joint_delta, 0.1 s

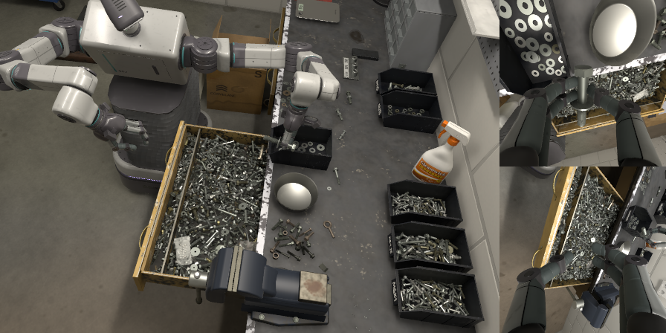R joints 133 9 -74 75 126 -86 -43, 627 147 346, -27 51 -82, -38 72 57, 27, tips 0 -23 145, 12 21 146, -12 21 146. L joints 112 102 -60 93 -82 109 -19, 483 592 272, 11 -7 -99, 96 -23 12, 10, tips 0 14 145, 12 -14 146, -12 -13 147. Torso joints 39. Camera 1351 499 1297, -59 -1 -81, -12 99 8

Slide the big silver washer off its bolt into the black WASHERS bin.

R499500500500500500499501t500500500i500500500m500500500 L477536503464483514476490t500478489i500516493m500519491
